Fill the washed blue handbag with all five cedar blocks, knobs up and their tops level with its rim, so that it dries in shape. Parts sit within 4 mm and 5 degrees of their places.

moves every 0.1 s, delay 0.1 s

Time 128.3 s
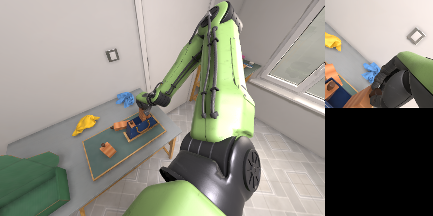C549 R473620359489597520428478566009t516534624i524558625m507557625r490543556e539521344 E451549

R494505511497500499500
R492504516496500499500
R494505514496500499500
R497507507497500498500
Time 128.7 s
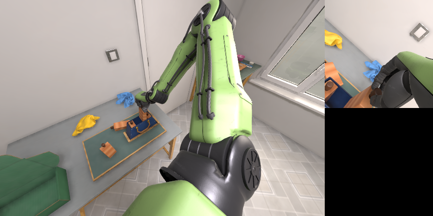C549 R470623363490598515428482567009t516534624i524558625m507557625r490543556e534519344 E451549

R499510504497500498500
R499512503496500497500
R499514502496500497500
R498514502497500496500
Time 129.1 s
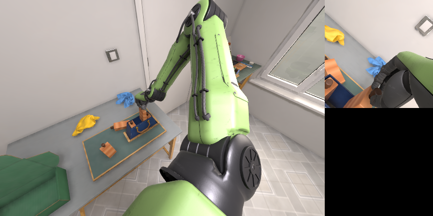C549 R470628365494599508427490568009t516534624i524558625m507557625r490543556e528519345 E451549

R498514502497500496500
R498513501497500496500
R499508500
hold
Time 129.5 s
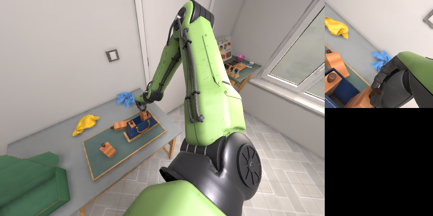C549 R470633365499600505427496568009t516534624i524558625m507557625r490543556e521521345 E451549

hold
hold
hold
R499501500499500500500
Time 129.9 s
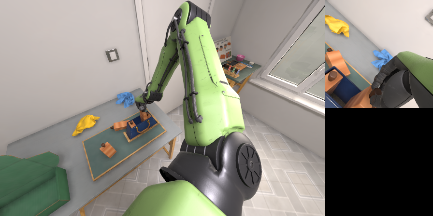C549 R470633365499600505427496568009t516534624i524558625m507557625r490543556e521521345 E451549

R499505500e500505500
R500513500e500514500
R500522499e498521500
R500527500e495524500
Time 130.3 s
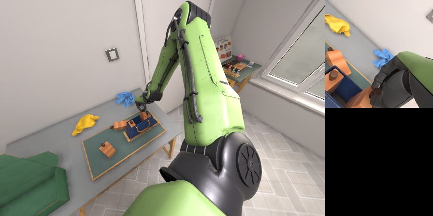C549 R470633366499600504427497568009t516534624i524558625m507557625r490543556e521521345 E451549

R500528500e494525500
R500525499e497524500
R500519499e504521500
R500510499t499510497i499496499m499494497e504513500
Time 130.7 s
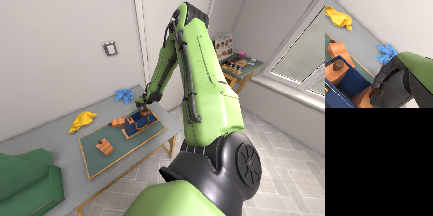C549 R470634365500600504427497568009t516534624i524558625m507557625r490543556e521522345 E451549

Re502505500
Rt500511497i498495499
Rt500512496i498494498
hold
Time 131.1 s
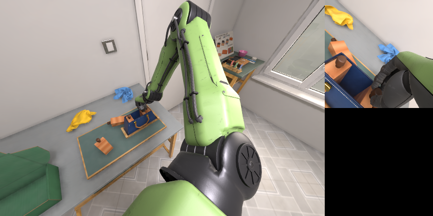C549 R470633365499600504427497568009t515534624i524559625m506558625r490543556e521520345 E451549

Rt500511496
Rt500505499i500498499m500497499
Rt500499500i500501500m500501500
Rt500498500i500502500m500502500
Rt500497500i500503500m500503500
Rt500496500i500504500m500504500
Rt500491500i500509500m500510500r500499503
